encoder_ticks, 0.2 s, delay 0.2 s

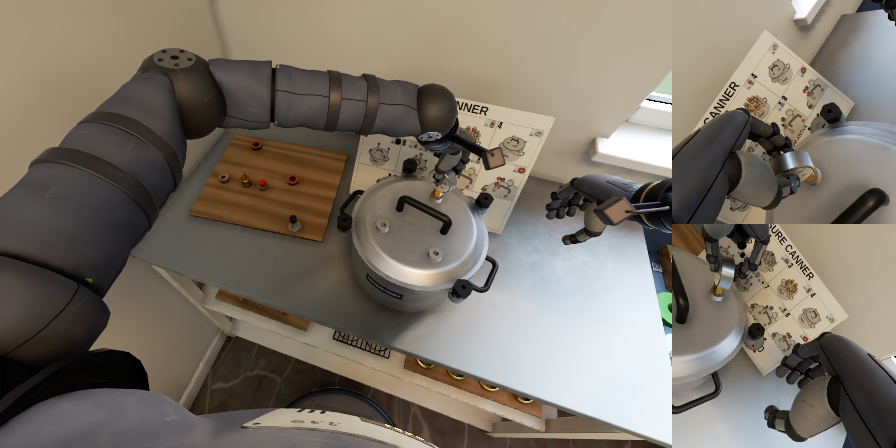R joints 14 42 0 123 47 -90 9, 482 -300 277, 0 0 -100, 96 27 0, 34, tips 16 22 124, 21 71 125, 4 72 125, -13 72 121, -28 74 109. L joints 86 7 -100 80 60 -52 50, 581 -111 249, 0 0 -100, -81 58 0, 15, tips 15 -32 124, 24 -61 125, 7 -62 125, -10 -43 56, -22 -42 51. Torso joints 890. Base. Head 12 57. Camera 119 14 729, 54 11 -84, 20 -98 0
2210,2524,2042,3446,2579,1023,2154,34,16,22,124,21,71,125,4,72,125,-13,72,121,-28,74,109,3025,2133,914,2961,2728,1457,2613,15,15,-32,124,24,-61,125,7,-62,125,-10,-43,56,-22,-42,51,890,0,0,2048,2179,2694

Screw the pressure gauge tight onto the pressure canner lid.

2211,2524,2042,3447,2578,1022,2155,34,15,22,124,22,72,125,4,72,125,-13,72,121,-28,74,109,3021,2106,918,2969,2652,1359,2798,0,17,-48,118,23,-54,123,6,-52,121,-10,-43,55,-21,-41,51,890,0,0,2048,2179,2694
